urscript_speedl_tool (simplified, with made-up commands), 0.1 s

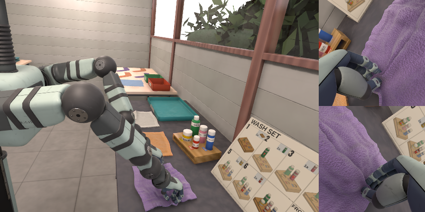R 85 565 567, 1 100 1, 89 -1 46, 4, tips 13 31 101, 15 46 102, 3 50 103, -10 49 102. L 23 564 734, 0 100 -1, -98 0 -20, 1, tips 14 -37 101, 21 -50 105, 3 -52 103, -11 -50 103. Base. Camera 578, 3 34 94, 100 -8 0

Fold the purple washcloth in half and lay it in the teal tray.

right: speedl(in_tool([-0.006, -0.002, 0.007, 0.00, 0.00, 0.00]), a=5)
right: rq_move(255)
right: set_thumb([0.000, 0.019, -0.017])
right: set_index([0.003, -0.022, -0.015])
right: set_middle([0.003, -0.017, -0.007])
right: set_ring([0.000, -0.020, 0.002])
left: speedl(in_tool([0.000, 0.000, 0.000, 0.00, 0.00, 0.00]), a=5)
left: rq_move(255)
left: set_thumb([0.000, 0.000, 0.000])
left: set_index([-0.003, 0.014, -0.008])
left: set_middle([0.000, 0.000, 0.000])
left: set_ring([0.000, 0.000, 0.000])
set_base([0.000, 0.000, 0.00])
